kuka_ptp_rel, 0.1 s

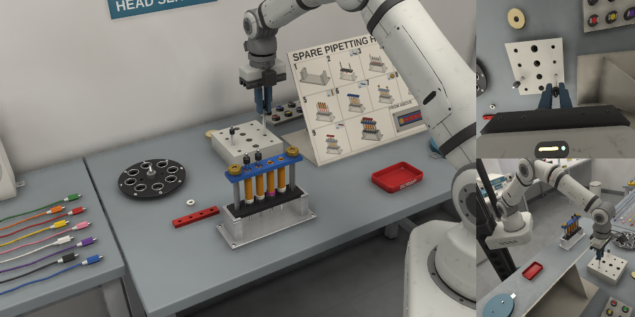R joints 43 47 73 0 60 3, 543 -448 131, 0 0 -100, -72 -69 0, 13. Torso joints 484. Base. Camera 234 622 665, 29 -80 -52, -95 -31 -6

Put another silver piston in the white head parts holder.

PTP_REL {A1 0.01, A2 0.09, A3 0.01, A4 -0.01, A5 -0.10, A6 0.00}
GRIP(8.6)
